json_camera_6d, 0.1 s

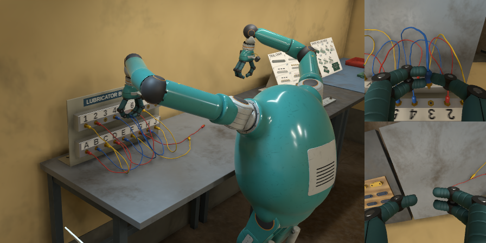R 315 -223 2167, -8 92 39, -77 19 -60, 24, tips 0 -21 129, 12 20 130, -12 20 130. L -213 -17 1756, -10 91 41, -71 23 -67, 5, tips 0 17 130, 12 -6 131, -12 -4 132. Base. Camera 861, 5 -93 -36
{"right": {"position": [0.315, -0.223, 2.167], "rotation": [0.629, 0.352, -0.693, -0.773, 0.193, -0.604], "gripper": 0.024, "thumb": [0.000, -0.021, 0.129], "index": [0.012, 0.020, 0.130], "middle": [-0.012, 0.020, 0.130]}, "left": {"position": [-0.213, -0.017, 1.756], "rotation": [0.701, 0.358, -0.616, -0.706, 0.225, -0.672], "gripper": 0.005, "thumb": [0.000, 0.017, 0.130], "index": [0.012, -0.006, 0.131], "middle": [-0.012, -0.004, 0.132]}, "base": [0.000, 0.000, 0.000]}

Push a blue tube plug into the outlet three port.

{"right": {"position": [0.315, -0.223, 2.167], "rotation": [0.629, 0.352, -0.693, -0.773, 0.193, -0.604], "gripper": 0.024, "thumb": [0.000, -0.021, 0.129], "index": [0.012, 0.020, 0.130], "middle": [-0.012, 0.020, 0.130]}, "left": {"position": [-0.259, -0.003, 1.787], "rotation": [0.720, 0.397, -0.569, -0.678, 0.228, -0.699], "gripper": 0.000, "thumb": [0.000, -0.004, 0.115], "index": [0.012, 0.011, 0.120], "middle": [-0.012, 0.015, 0.119]}, "base": [0.000, 0.000, 0.000]}
